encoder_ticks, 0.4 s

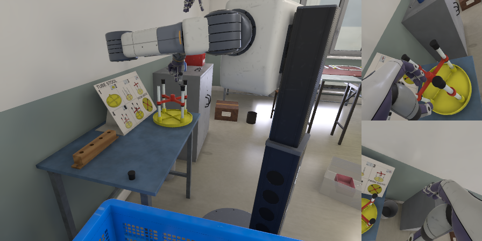R joints 120 55 -77 91 -94 98 -144, 544 -308 1373, 0 0 -100, 100 0 0, 96, tips 15 -12 123, 21 106 124, 4 106 125, -13 107 122, -28 104 102. L joints 82 17 -92 109 47 -67 62, 480 -103 1015, 4 -4 -100, -78 63 -5, 42, tips 15 -18 124, 24 -76 125, 6 -75 125, -10 -41 61, -22 -40 55. Torso joints 762. Base. Camera -217 753 1273, 57 -71 -41, -78 -63 1
3416,2672,1175,3088,982,3161,409,96,15,-12,123,21,106,124,4,106,125,-13,107,122,-28,104,102,2981,2236,1003,3293,2582,1289,2755,42,15,-18,124,24,-76,125,6,-75,125,-10,-41,61,-22,-40,55,762,0,0,2048

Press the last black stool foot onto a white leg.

3415,2673,1175,3089,982,3160,408,96,15,-12,123,21,106,124,4,106,125,-13,107,122,-28,104,102,2945,2397,980,3441,2502,1231,2868,40,15,-19,125,24,-74,125,6,-75,125,-10,-40,65,-22,-40,59,762,0,0,2048
